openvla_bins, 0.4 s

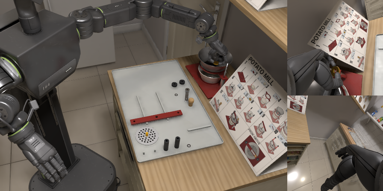R -257 190 792, -1 71 70, 84 39 -38, 81, tips 13 -10 103, 18 89 104, 3 90 105, -11 90 102, -24 88 86. L 331 -145 1307, -6 73 68, -91 -32 27, 11, tips 15 -22 91, 15 -54 92, 5 -38 53, -8 -36 48, -18 -35 43. Base. Camera 1012, 0 -71 -70

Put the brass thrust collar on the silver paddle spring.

128 128 128 128 128 128 255 128 128 128 128 128 128 128 128 128 128 128 128 128 128 128 143 77 176 126 95 100 0 129 127 127 128 128 128 128 128 128 128 128 128 128 128 128 128 128 128
